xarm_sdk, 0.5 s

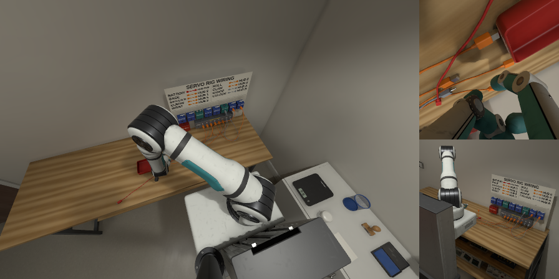R 520 328 80, 65 7 -76, 75 8 65, 36, tips 0 28 100, 16 -5 146, 16 20 108, -16 19 107, -16 -5 147. Camera 10 166 949, 53 -19 -82, -33 -95 0
arm.set_servo_cartesian([520.4, 327.8, 79.7, 139.1, -0.4, 96.1])
arm.set_gripper_position(196)
arm.move_thumb(0.0, 28.3, 99.7)
arm.move_index(15.9, -5.1, 146.2)
arm.move_middle(15.9, 19.9, 107.7)
arm.move_ring(-15.6, 19.3, 106.8)
arm.move_little(-15.9, -4.8, 146.8)

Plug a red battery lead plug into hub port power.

arm.set_servo_cartesian([575.7, 227.7, 83.6, 139.0, -0.2, 60.6])
arm.move_index(15.8, -5.1, 146.2)
arm.move_middle(16.1, 20.8, 107.3)
arm.move_ring(-15.7, 19.5, 106.9)
arm.move_little(-15.7, -4.9, 146.8)
